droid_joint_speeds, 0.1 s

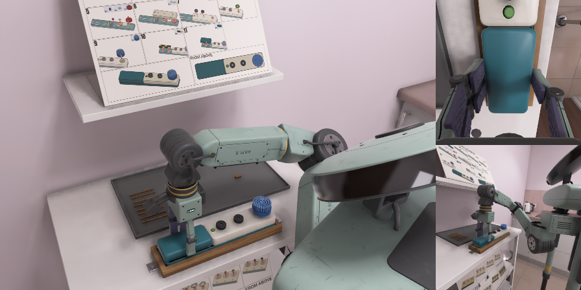R joints 64 112 -57 124 -53 102 1, 537 38 914, 0 0 -100, -94 34 0, 57. Torso joints 495. Base. Camera 38 475 1611, 56 -62 -55, -73 -68 1

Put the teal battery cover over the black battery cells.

[0.00, 0.00, 0.01, 0.01, 0.01, 0.00, 0.01, 0.57, 0.000, 0.000, 0.000, 0.00]
